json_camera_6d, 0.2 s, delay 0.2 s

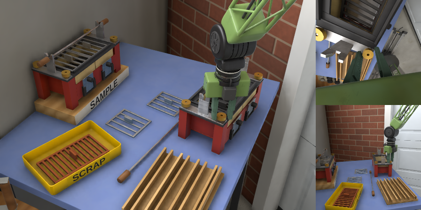R 178 36 1064, -1 80 60, 100 -4 7, 33. Base. Camera 797, 1 -80 -60
{"arm": {"position": [0.178, 0.036, 1.064], "rotation": [-0.076, -0.603, 0.794, 0.997, -0.038, 0.066], "gripper": 0.033}, "base": [0.000, 0.000, 0.000]}

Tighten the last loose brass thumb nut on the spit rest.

{"arm": {"position": [0.178, 0.036, 1.064], "rotation": [-0.080, -0.603, 0.794, 0.997, -0.041, 0.069], "gripper": 0.000}, "base": [0.000, 0.000, 0.000]}
